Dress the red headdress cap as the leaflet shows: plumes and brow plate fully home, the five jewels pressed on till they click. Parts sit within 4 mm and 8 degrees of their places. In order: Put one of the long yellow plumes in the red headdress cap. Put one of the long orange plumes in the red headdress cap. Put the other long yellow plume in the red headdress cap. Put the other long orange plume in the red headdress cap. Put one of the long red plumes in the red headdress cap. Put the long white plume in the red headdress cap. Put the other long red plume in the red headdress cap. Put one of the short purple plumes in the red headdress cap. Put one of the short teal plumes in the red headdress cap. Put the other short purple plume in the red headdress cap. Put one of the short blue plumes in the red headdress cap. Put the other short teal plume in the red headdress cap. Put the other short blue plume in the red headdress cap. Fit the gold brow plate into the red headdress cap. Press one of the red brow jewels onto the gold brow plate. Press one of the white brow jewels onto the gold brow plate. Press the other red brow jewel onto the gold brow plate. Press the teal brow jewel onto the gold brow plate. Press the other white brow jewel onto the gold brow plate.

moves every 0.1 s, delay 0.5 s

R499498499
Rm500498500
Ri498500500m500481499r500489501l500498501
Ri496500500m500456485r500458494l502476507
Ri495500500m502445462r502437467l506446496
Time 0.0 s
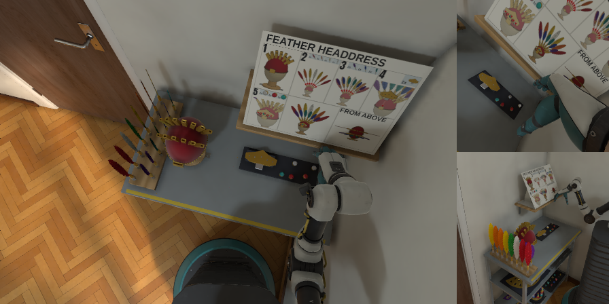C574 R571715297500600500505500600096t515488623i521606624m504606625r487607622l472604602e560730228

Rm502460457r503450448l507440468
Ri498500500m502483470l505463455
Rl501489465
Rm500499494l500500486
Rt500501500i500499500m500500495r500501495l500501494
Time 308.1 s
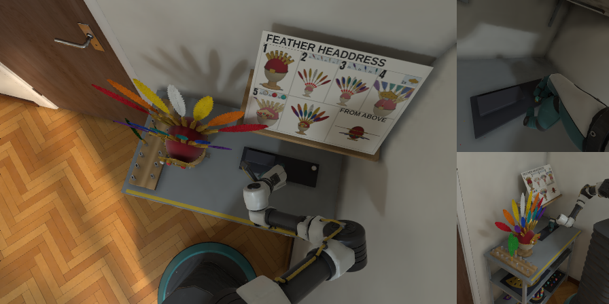C574 R547776310495596527591493542016t517525607i517569608m506543574r490540566l479539559e571678247

R502510499500501499500
R499502500
hold
R499498500
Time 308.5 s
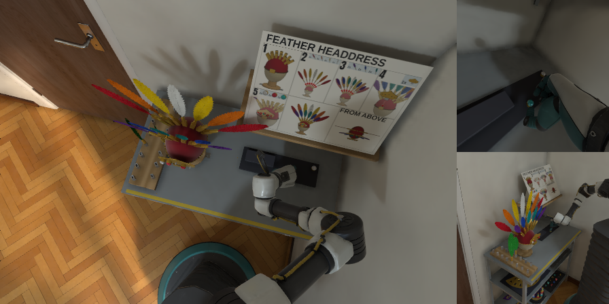C574 R558783311498598521597497523016t517525607i517569608m506543574r490540566l479539559e570683245

hold
hold
hold
hold
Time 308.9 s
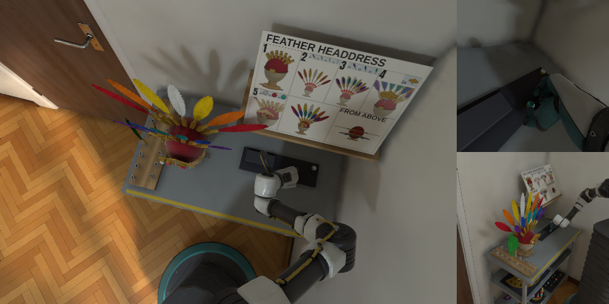C574 R559786311499598521597497522016t517525607i517569608m506543574r490540566l479539559e568688242

R499497500
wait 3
R498502498
R498507497
R498508498
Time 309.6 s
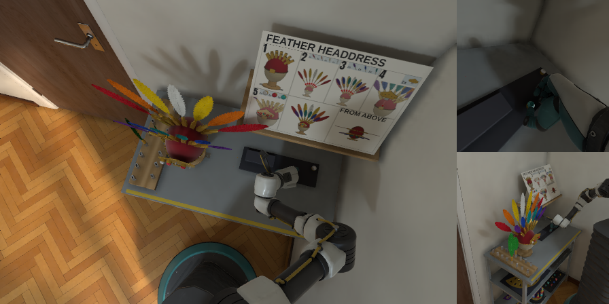C574 R559786311499598521597496522016t517525607i517569608m506543574r490540566l479539559e568688243

R499506499
R499505499
R499503499
R499501500
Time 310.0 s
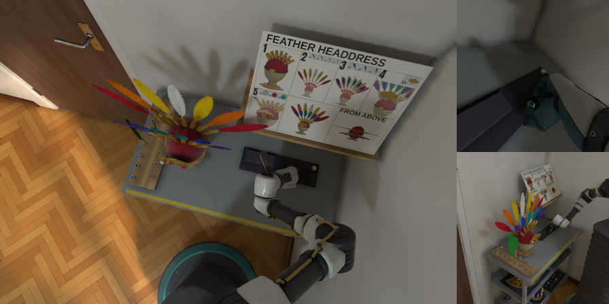C574 R559788310499598521597497522016t517525607i517569608m506543574r490540566l479539559e567690241

hold
hold
Rt500505500i501494500
hold
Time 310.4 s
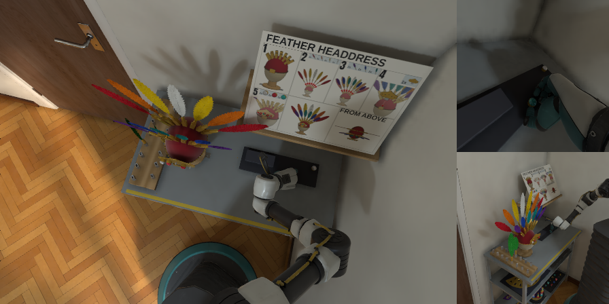C574 R559790310499598521597496522016t517525607i517569608m506543574r490540566l479539559e566694239

Ri501494500
Rt500502500i500494500
Ri500494500
Ri500499499
Rt500500499i501498498
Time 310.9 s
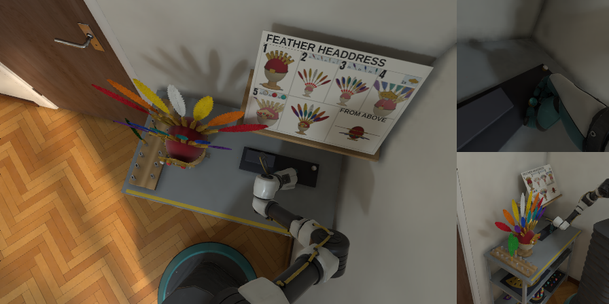C574 R559791310499598521597497522012t517527607i517566608m506543574r490540566l479539559e566694239

Rt500503498i501496497m500500497r500500497l500500498
Rt500505497i501494497
R498496499m501500497r500500497l500500497
R498494499t501505498i501493498m501500497r500500497
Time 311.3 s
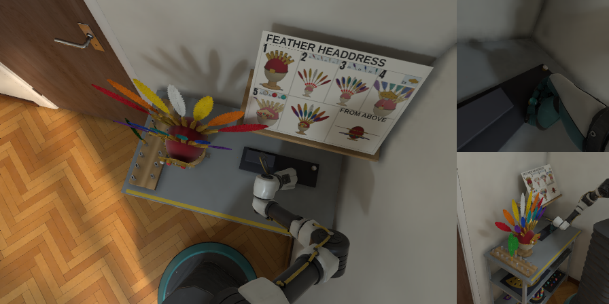C574 R559790310499598521597496522007t517529607i518560609m506543574r490540566l479539559e566694239

R499491500m500500497l501501498
R499490500i501492497m500500497r500500497l501501498
R499492500t500505497m500500497r500500497l500501498
R499496500499500500500
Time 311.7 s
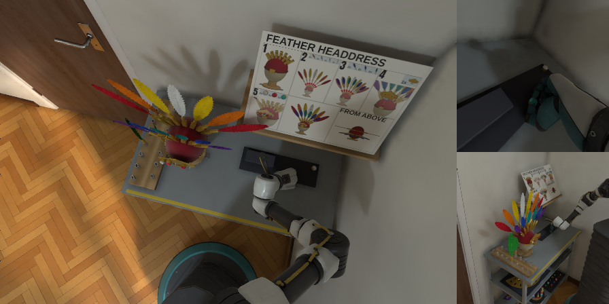C574 R559790310499598521597497522006t517531606i518560608m506543571r490540563l479540557e566694239

Rm500500497r499501497l500500498
hold
R499499499m500501498l500501498
R499502499
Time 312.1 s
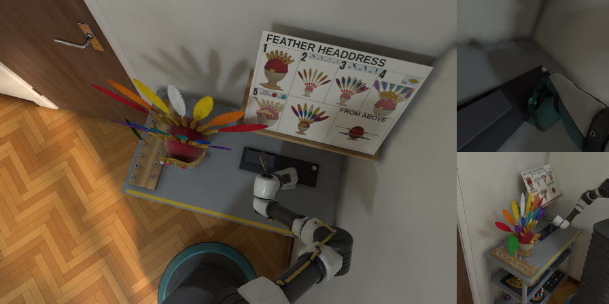C574 R559787310499598521597496522006t518531607i518560609m507543567r491540560l479541554e568690241

R499504500m500501498r500501499
R499504500
R499503499t500504498i501494497
Rt500501499i500498499m500500501
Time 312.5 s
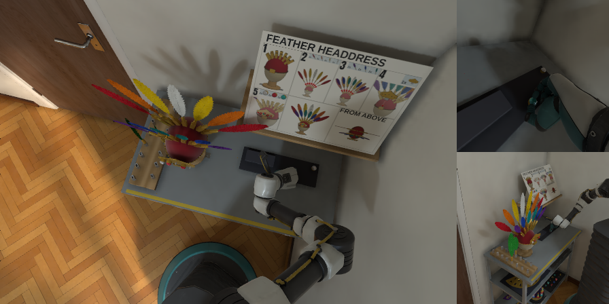C574 R559787310498598521597497522006t518531607i518560609m507544564r490541557l478541552e568690241

Rt500499500i500501500r500499500
Rt500496501i500503500
Rt500494501i500505500
Rt499492500i499509499m500499505r500499502l501498502
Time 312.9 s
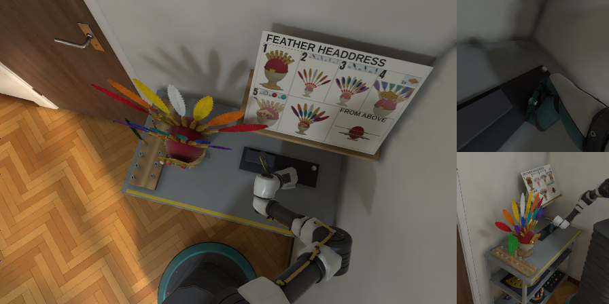C574 R559789310498598520597497522006t518531607i518560609m507545563r490542556l478542551e566693239

Rt499497499i499506499m500500506r500501505l501497503
Rm500500506r500500505l500498506
Rm500500506
R499495500r500500502l500500503
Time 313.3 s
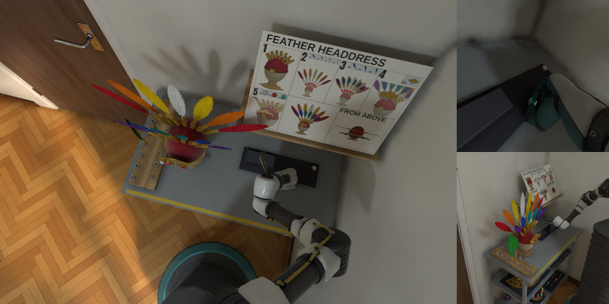C574 R559790310498598521597497522010t518529607i518563609m507545564r490541556l478542551e566693239

R499492500r500500502l501500502
R499489500r500500502
R499489499r500500502l500500502
Rm500500501r500500502l500500501
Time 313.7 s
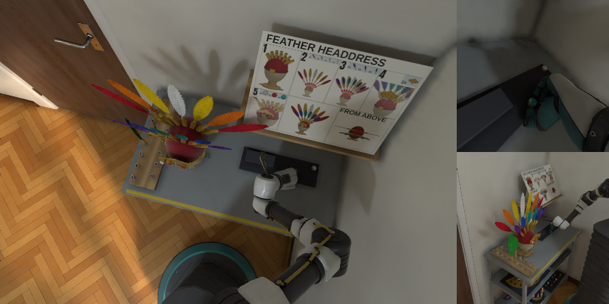C574 R559790310498598521597497522018t517524607i517569608m507544571r490541562l478539557e566693239

R499497500r500500502
hold
hold
R498502500
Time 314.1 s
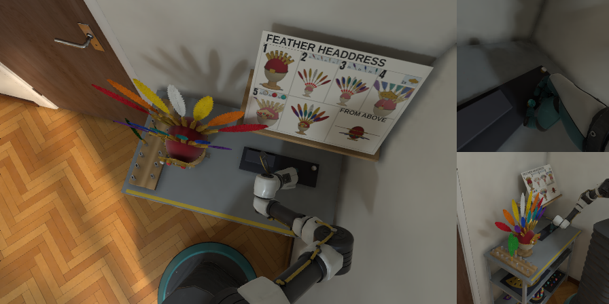C574 R559787310498598521597497522017t517524607i517569608m507544574r490541564l479539559e568688242

R498506500501500499500
R499507499
R499506499
R499505499
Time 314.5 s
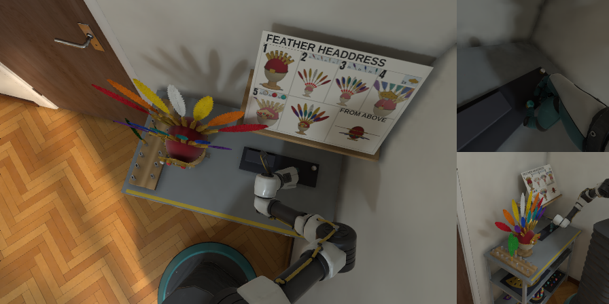C574 R559786310498598521597497522017t517524607i517569608m507544574r490541566l479539560e568688242

R498503500
R499501500
hold
hold
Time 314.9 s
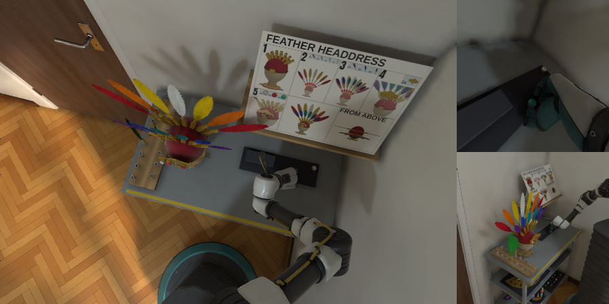C574 R559789310499598521597496522017t517524607i517569608m507544574r490541566l479539560e566693239

Rt500505500i500495500
hold
Ri500495500
Ri500495500
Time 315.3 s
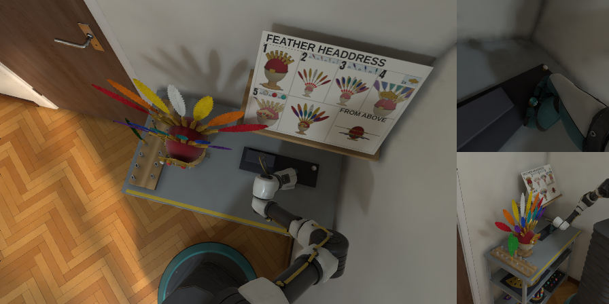C574 R559791310499598521597496522017t517524607i517569608m507544574r490541566l479539560e565695238

Rt500501500i500495500
Rt500502500i500495500
Ri500499500
Rt500501499i500498499m500500499
Rt501503497i501496497m500500497r500500498l500501498
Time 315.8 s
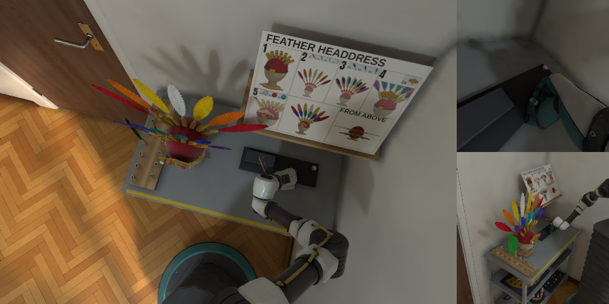C574 R559791310499598521597496522009t517530607i518563608m507544574r490541566l479539560e565695238

Rt501505497i501494496r500500497l501500497
Rm500500497l501500497
R499496499t500505498i501493497m500500497r500500497l501501497
R499494499t500503499i501495499m500500497r500500497l501500498
R499491500t499501499i500496499m500500497r500500497l500500498
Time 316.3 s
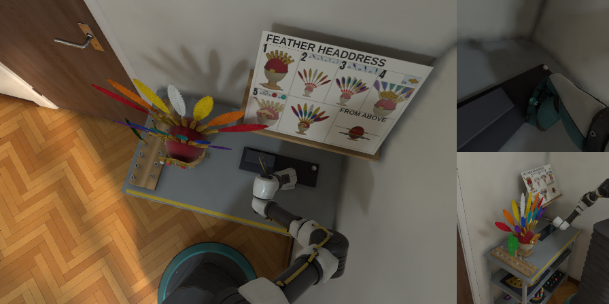C574 R559791310499598521597496522007t517530607i518561608m507544574r490541566l479539560e565695238

R499490500i501496499m500500497r500501497l500500498
R498493500i501496498
R499496499r499501499l500501499
hold
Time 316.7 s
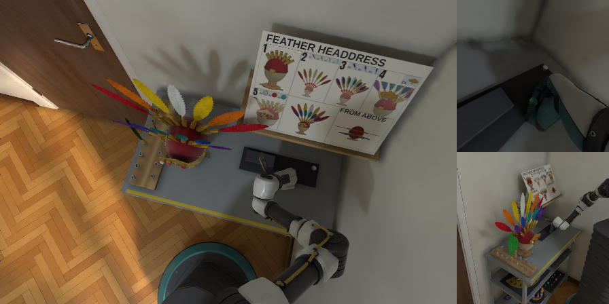C574 R559790310499598522597496522006t518531606i518561608m507544570r490541562l479540556e566694239

hold
R492489499500498501500
R484480498500496502500
R475478497503492501500
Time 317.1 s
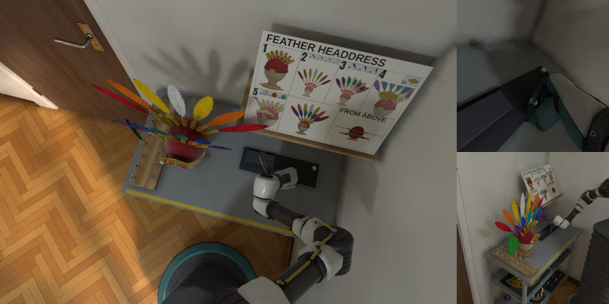C574 R559787310499598521597496522006t518531606i518561608m507544566r490541559l479540553e567691241

R469480498506488500500t500502499
R467483498508485499500t500503499i500495498
R469487499510485497500t500504498i501494497m500501498r500501499l500501499
R469489499511485496500r500501498
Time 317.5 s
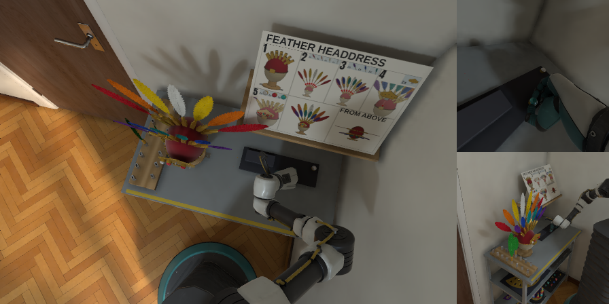C574 R557785310498598522597497524006t518531606i518561608m507544566r490541559l479541553e569685244

R469489498512485496500t500505498i501493497m500501498l500501498
R469489498512486495500t500505497m500500498r500501498
R469490499512487493500
R469489498513488492500
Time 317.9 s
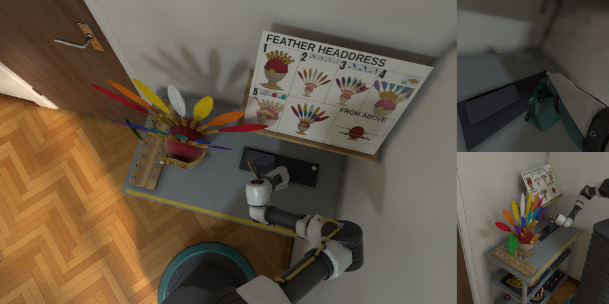C574 R544777309494595530591493541006t518531607i518561608m507544566r490541559l478541553e571686240

R470489497513488491500
R470489497513489490500
R471488497512491489500
R471488497512491488500
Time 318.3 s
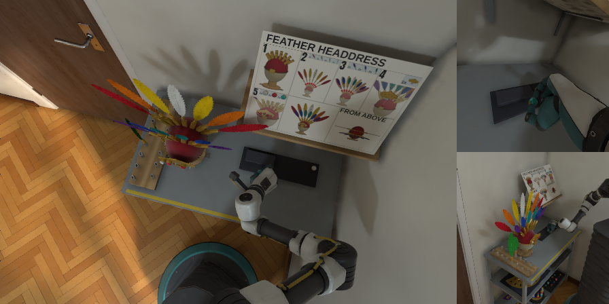C574 R531772309493589544579478557006t518531607i518561608m507545563r490543556l478542551e567698228

R470488497512491488500
R471488496512492487500
R471488496512493487500t500504498
R471488496512493487500t500505497
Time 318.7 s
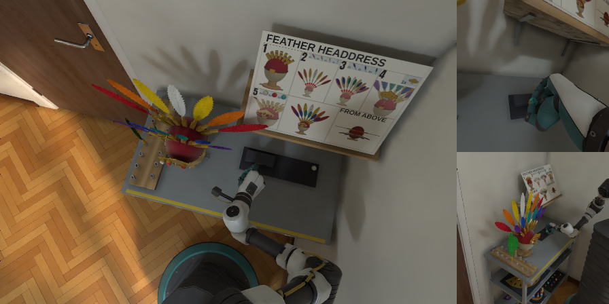C574 R519768309497581559564457563006t518531607i518561608m507545563r490543556l478542551e559709218

R470488495513493486500
R470488495513494486500
R470488495512494487500
R470488495512495487500
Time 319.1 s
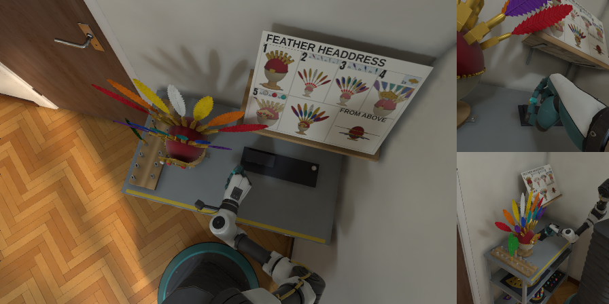C574 R507762308504569572546435560006t518531607i518561608m507545563r490543556l478542551e550716213

R470488495513495487500
R468488495513494487500t500503498
R468489495513495487500t500504498
R467489495513495487500i501492496
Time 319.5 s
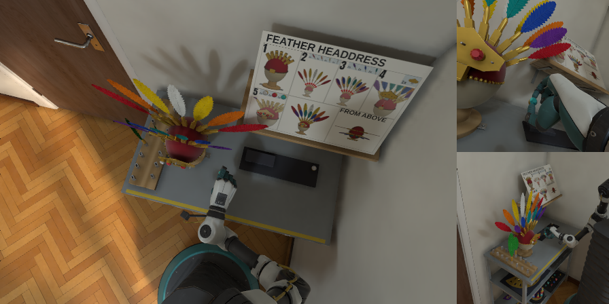C574 R493756306509551586523415548006t517532607i518561608m507545563r490543556l478542551e541721211

R467489496513494487500
R467490497513494488500
R466490499513495490500
R469490502511495492500
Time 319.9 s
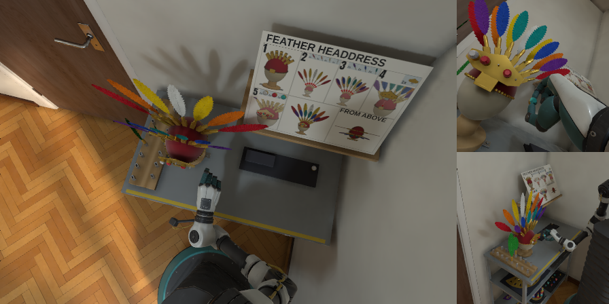C574 R482752304511534594505406533006t518532607i518561608m507545563r490543556l478542551e533725212

R473491506509495494500i501493497
R482493512506496497500i501493496
R492496516
R498498511t500501499i501495498
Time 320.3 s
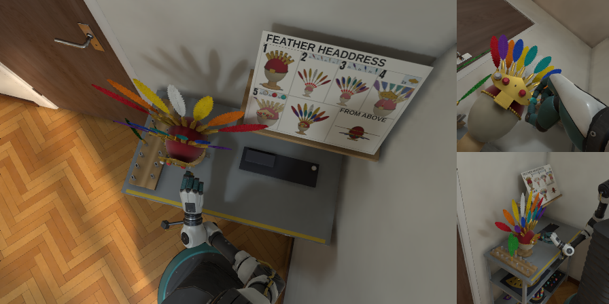C574 R467747303508512599486402513006t517532607i518561608m507545563r490543556l478542551e525727216

Ri501496498m500500502r500500501l501499501
R499498499m500500503r500499502l501499502
Rr500499502
Rr500499502l500500502
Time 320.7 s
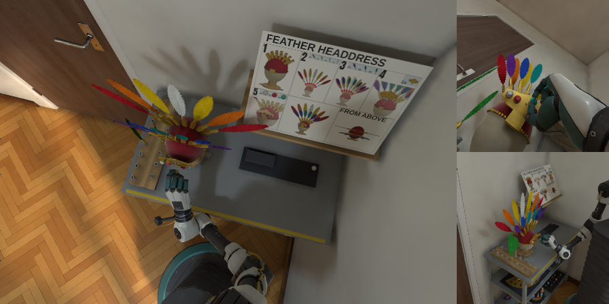C574 R457743306503500600478402501006t517531607i518561608m507545563r490543556l478542551e519727222

R500500500502501500500
R500500501504501499500
R500500502503501499500
R500499503
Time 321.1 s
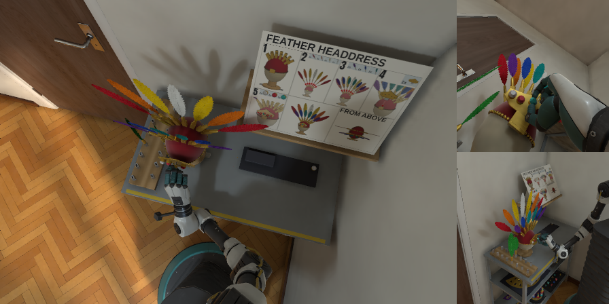C574 R457743308503500600479402501006t518531607i518561608m507545565r490542558l479541552e519727223

R500499503
R501498504m500499501
R501498504
R500499504
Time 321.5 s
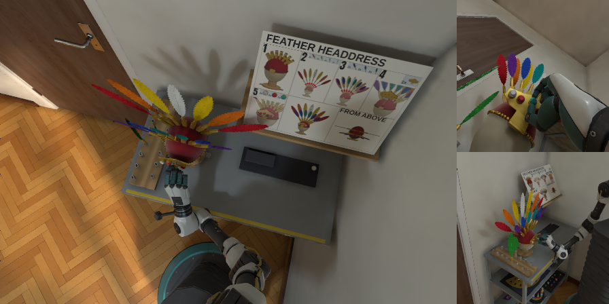C574 R458743309504497600478403498006t518531607i518561608m507545566r490542559l478541554e518727224

hold
hold
hold
hold
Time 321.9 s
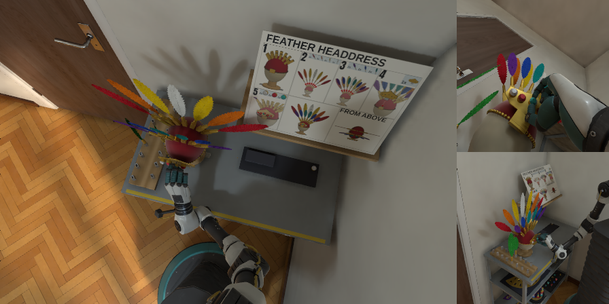C574 R458743311504497600478403498006t518531607i518561608m507544566r490542559l478541554e518727226

hold
hold
hold
Rt500503498i501494497
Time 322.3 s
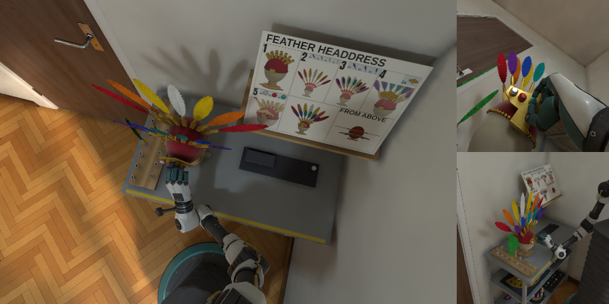C574 R458743311504497600478403498006t518531607i518561608m507544567r490542559l478541554e517727226

R500499500501500500500t500507497i501491495m500500499l501500499
Rt501508496i502490494m500501498r500501498
R499499500l500501498
Rm500501498r500501498
Rt500508496m500500498
hold
R499499501
R500499501
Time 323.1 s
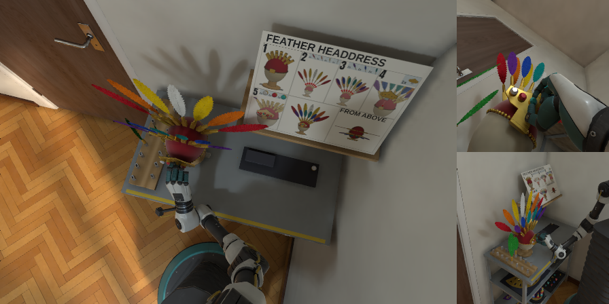C574 R458743311504496600478403497006t518531607i518561608m507544565r490542558l479541553e517727226

R500499502
R500499504t501509495i502488493r500501499l500500499
R501499506t501511494i502486492
R501499508t502513494i503484491
